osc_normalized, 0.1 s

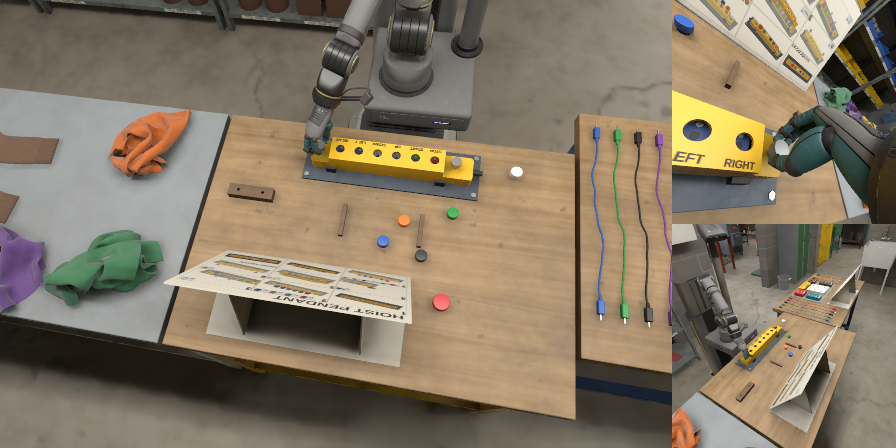R 379 -172 66, 0 0 -100, 87 -49 0, 16, tips 11 25 104, 20 52 105, 5 54 105. Base. Camera 956 25 1035, -37 -12 -92, -16 98 -7

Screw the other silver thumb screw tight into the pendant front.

[0.000, -0.003, 0.000, -0.001, 0.001, -0.116, 0.99, 0.002, 0.007, -0.007, 0.000, 0.000, 0.000, 0.003, -0.006, -0.006, 0.000, 0.000, 0.000]
